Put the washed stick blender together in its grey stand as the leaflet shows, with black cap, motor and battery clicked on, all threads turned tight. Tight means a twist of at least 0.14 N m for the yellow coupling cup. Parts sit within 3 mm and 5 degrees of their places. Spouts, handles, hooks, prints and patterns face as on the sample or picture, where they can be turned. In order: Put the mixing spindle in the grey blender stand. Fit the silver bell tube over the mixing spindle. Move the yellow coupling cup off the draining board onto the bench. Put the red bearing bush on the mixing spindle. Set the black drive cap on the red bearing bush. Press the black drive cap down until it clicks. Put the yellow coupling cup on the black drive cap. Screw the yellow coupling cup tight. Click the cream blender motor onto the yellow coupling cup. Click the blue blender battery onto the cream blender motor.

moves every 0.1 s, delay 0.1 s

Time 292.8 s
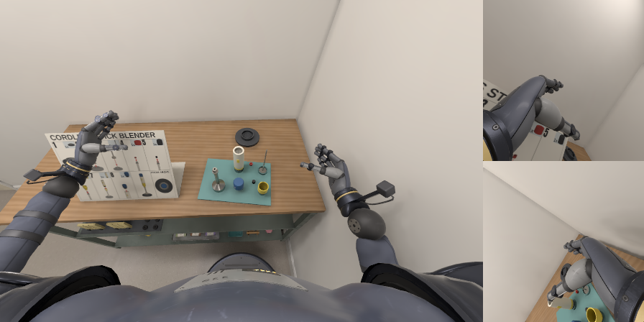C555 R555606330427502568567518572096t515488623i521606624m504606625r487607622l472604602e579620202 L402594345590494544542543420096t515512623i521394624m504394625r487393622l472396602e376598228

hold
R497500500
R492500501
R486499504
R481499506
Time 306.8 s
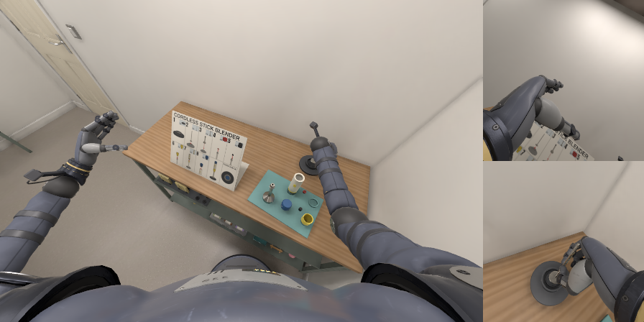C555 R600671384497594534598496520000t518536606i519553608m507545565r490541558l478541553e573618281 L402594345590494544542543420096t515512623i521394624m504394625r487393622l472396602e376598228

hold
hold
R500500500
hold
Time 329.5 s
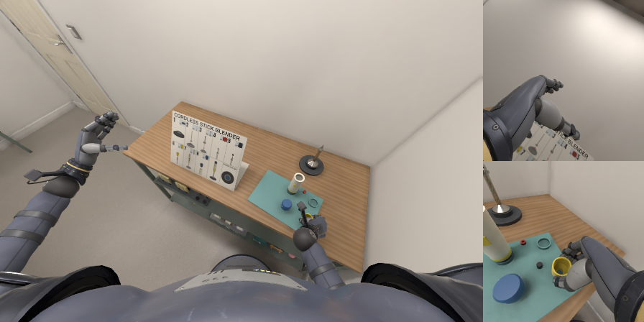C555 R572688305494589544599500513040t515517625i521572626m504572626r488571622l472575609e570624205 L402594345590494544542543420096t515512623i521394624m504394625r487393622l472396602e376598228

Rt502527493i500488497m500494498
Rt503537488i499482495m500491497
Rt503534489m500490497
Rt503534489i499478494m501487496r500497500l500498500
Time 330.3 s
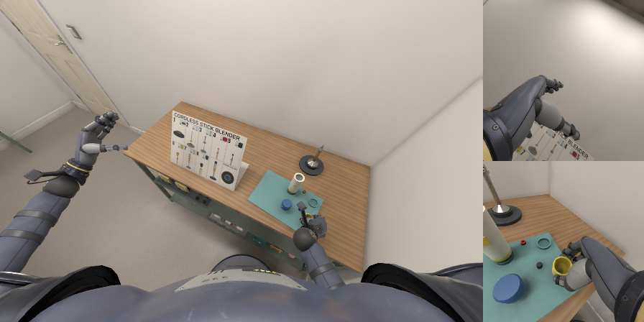C555 R572688305494589544599500513036t515521624i521572626m504573626r488565622l472568609e570624205 L402594345590494544542543420096t515512623i521394624m504394625r487393622l472396602e376598228

R500491500e505498498
R501486499
R502482500
R508485499500502500500
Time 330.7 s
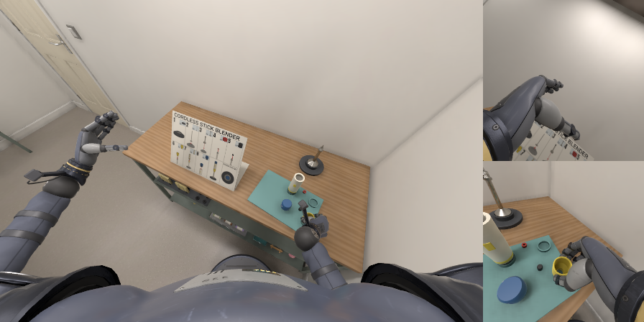C555 R572683304494589544599500513036t515521624i521572626m504573626r488565622l472568609e572624204 L402594345590494544542543420096t515512623i521394624m504394625r487393622l472396602e376598228

R515492497499504500500
R526501495498507500500
R535507495498509500500e509499502
R535512495498509500500e509500504
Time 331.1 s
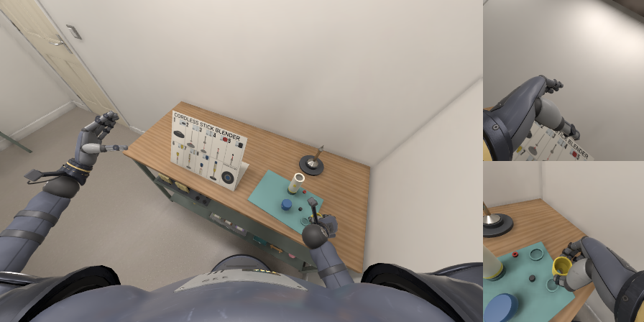C555 R581681303498590543600500505036t515521624i521572626m504573626r488565622l472568609e573623203 L402594345590494544542543420096t515512623i521394624m504394625r487393622l472396602e376598228

R530514496498508500500e506501505
R518514497499505500500
R507513498
R502511499
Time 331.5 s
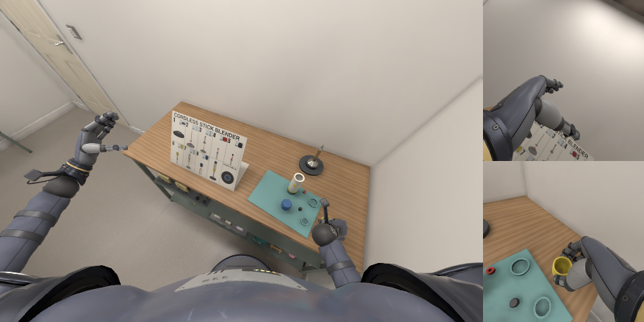C555 R592687301501591541600501495036t515521624i521572626m504573626r488565622l472568609e575623205 L402594345590494544542543420096t515512623i521394624m504394625r487393622l472396602e376598228

R500508500
R500505500
R500502500
hold
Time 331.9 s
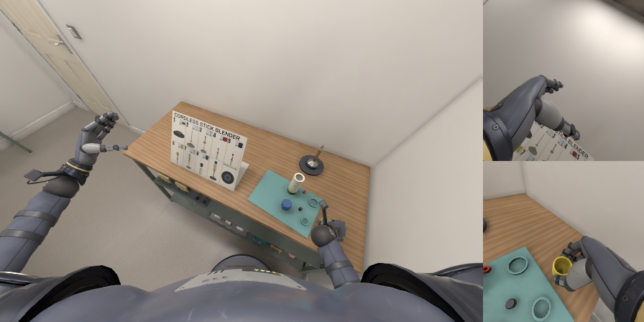C555 R592690301502591541600500495036t515521624i521572626m504572626r488565622l472568609e575624206 L402594345590494544542543420096t515512623i521394624m504394625r487393622l472396602e376598228

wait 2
Rt501518496i500489498m500493498
Rt501500500i500499500m500499500
Rt500499500i500501500m500501500r500502500l500502500
Rt500498500i500503500m500503500r500503500l500503500
